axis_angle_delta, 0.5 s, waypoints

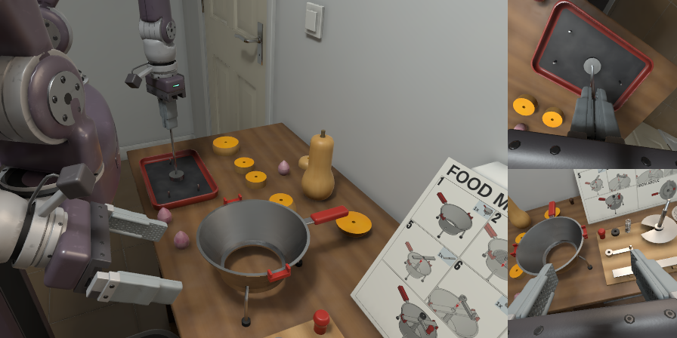R 166 -313 234, 84 -2 -55, -5 -100 -5, 94. L 285 211 173, 0 0 -100, -36 93 0, 5. Base. Camera 138 -673 574, 33 78 -52, 92 -39 0

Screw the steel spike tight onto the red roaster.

right position: 0.1 0.0 0.0
left position: 0.1 0.0 0.0; rotation: 0.00 0.00 -1.00 63.2; gripper: 0.1
base: 0.0 0.0 0.0
